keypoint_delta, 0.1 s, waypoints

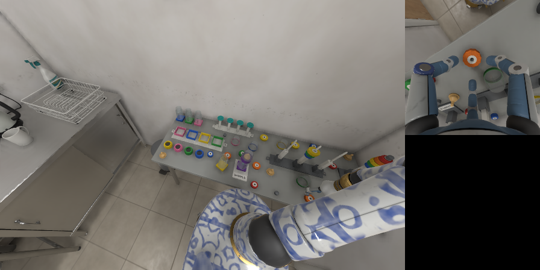R 570 726 154, -1 100 -1, -21 0 98, 59, tips 0 -38 146, 32 19 147, -33 19 147. Base. Camera 1592, 0 80 59, 100 0 0

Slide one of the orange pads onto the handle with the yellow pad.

R500500500499499505501499496t500500500i500500500m500500500 B500500500
